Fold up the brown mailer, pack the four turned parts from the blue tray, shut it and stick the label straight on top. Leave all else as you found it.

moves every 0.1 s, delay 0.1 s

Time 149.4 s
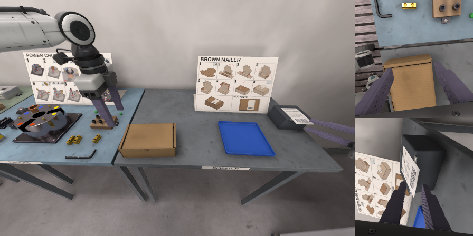C544 R645595340467534588499593463030e634565213 L444578331500600499497501600080e398509273 E495543

R500501511e501502510
R501501510e501503510
R500501506e501502507
R500501502
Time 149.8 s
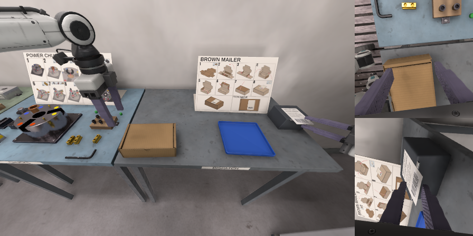C544 R645596344467535588499593463030e635566217 L444578331500600499497501600080e398509273 E495543

hold
R500499500500500500497
hold
R500500500
hold
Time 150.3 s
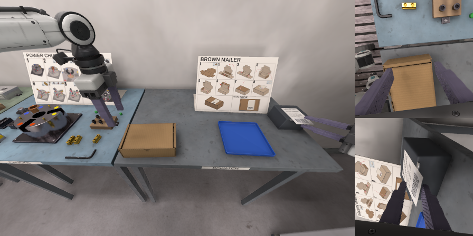C544 R645596344467535588499593463030e635566217 L444578331500600499497501600080e398509273 E495543

R500500500500500500497
hold
R500500500500500500497
hold
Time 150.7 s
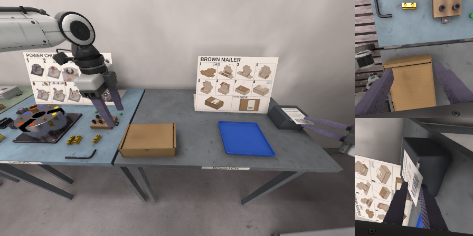C544 R645596344467535588499593463020e635566217 L444578331500600499497501600080e398509273 E495543

R500500500500500500497
hold
R500500500500500500497
hold
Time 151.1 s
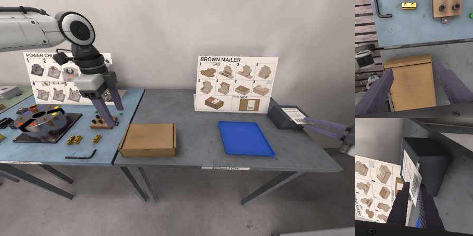C544 R645596344467535588499593463014e635566217 L444578331500600499497501600080e398509273 E495543

R500500500500500500497
hold
R500500500500500500497
hold
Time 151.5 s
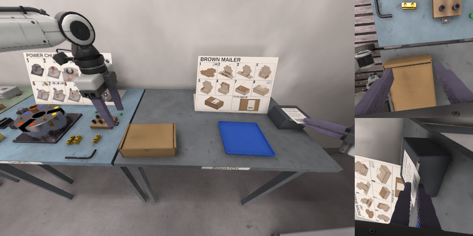C544 R645596344467535588499593463007e635566217 L444578331500600499497501600080e398509273 E495543

R500500500500500500497
hold
hold
R500502499
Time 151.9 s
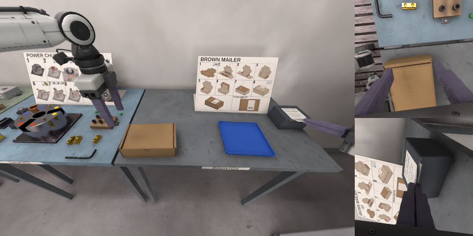C544 R645595344467534588499593464000e635566217 L444578331500600499497501600080e398509273 E495543

R500500500
hold
hold
R500494500
